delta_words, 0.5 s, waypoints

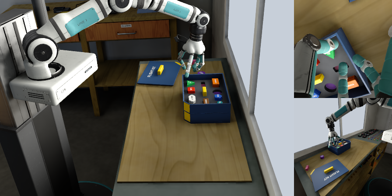R 151 760 1525, -19 98 3, 98 18 5, 37, tips 0 -27 147, 113 -37 129, 16 22 147, -15 21 146, -113 -36 129. Base. Camera 1708, -4 52 86, 100 8 0

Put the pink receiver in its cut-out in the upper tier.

R up 1 open 1t500500500i501500499m500500500r500500500l501500500 B467594500
